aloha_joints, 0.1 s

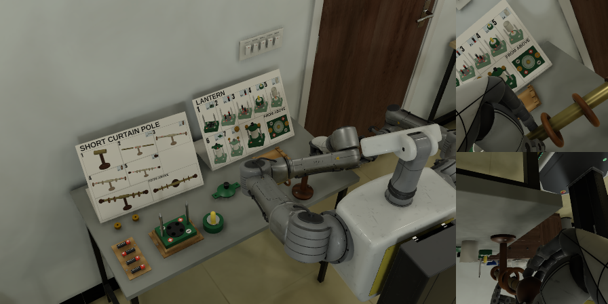R joints 35 59 -41 62 153 -99 111, 563 -332 121, 15 90 40, -58 41 -70, 32, tips 14 23 134, 25 70 135, 6 73 135, -11 47 60. L joints 71 7 -77 101 33 -104 105, 550 -173 135, 0 0 -100, -100 -9 0, 4, tips 16 -35 134, 17 -63 136, 7 -49 68, -11 -47 60. Torso joints 717. Base. Camera -489 763 1441, 65 -34 -68, -45 -89 1
[1.235, 0.124, -1.342, 1.767, 0.576, -1.819, 1.840, 0.04, 0.016, -0.035, 0.134, 0.017, -0.063, 0.136, 0.007, -0.049, 0.068, -0.011, -0.047, 0.060, 0.614, 1.034, -0.713, 1.088, 2.673, -1.720, 1.934, 0.31, 0.014, 0.023, 0.134, 0.025, 0.070, 0.135, 0.006, 0.073, 0.135, -0.011, 0.047, 0.060, 0.717, 0.000, 0.000, 0.000]

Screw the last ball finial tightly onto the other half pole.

[1.234, 0.127, -1.342, 1.770, 0.575, -1.820, 1.839, 0.00, 0.024, -0.068, 0.119, 0.023, -0.032, 0.120, 0.007, -0.049, 0.068, -0.011, -0.046, 0.060, 0.615, 1.024, -0.691, 1.066, 2.728, -1.799, 2.419, 0.17, 0.014, 0.041, 0.130, 0.025, 0.063, 0.133, 0.007, 0.063, 0.132, -0.011, 0.047, 0.060, 0.716, 0.000, 0.000, 0.000]
